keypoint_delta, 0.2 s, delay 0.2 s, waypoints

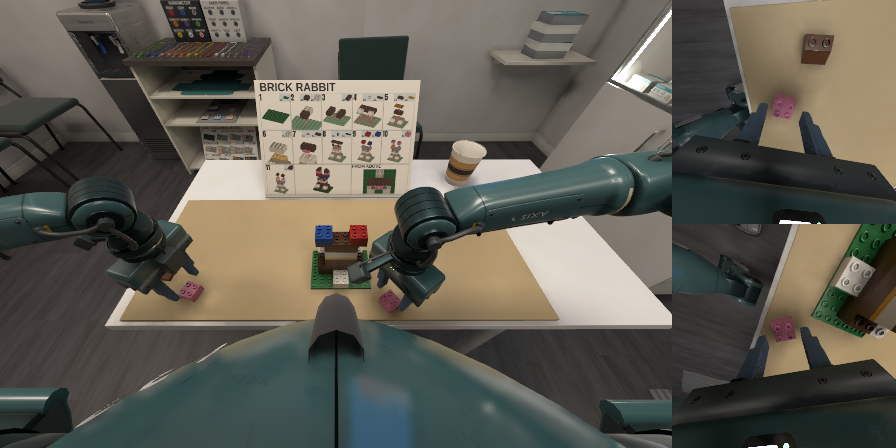R 108 428 200, 0 100 0, -59 0 81, 46. L -300 428 222, 0 100 0, 28 0 96, 46. Base. Head 0 49. Camera 1215, 0 75 66, 100 0 0

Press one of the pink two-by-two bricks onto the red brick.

R498516500499500500501500500 L499500501 B500500500 E500500
